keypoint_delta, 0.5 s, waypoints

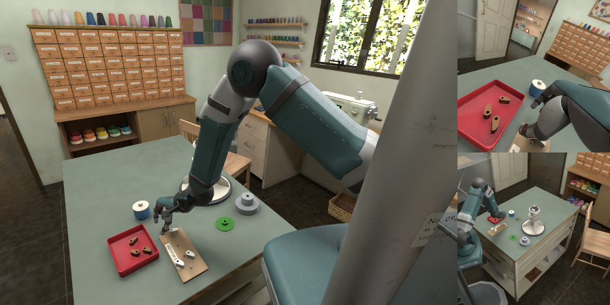R -215 566 560, -31 94 -12, -61 -10 79, 24, tips 15 19 125, 15 74 126, 7 44 74. Base. Camera 635, 1 46 89, 100 -2 0

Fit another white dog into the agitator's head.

R573532548401452500439458509t500500500m500500500 B500500500
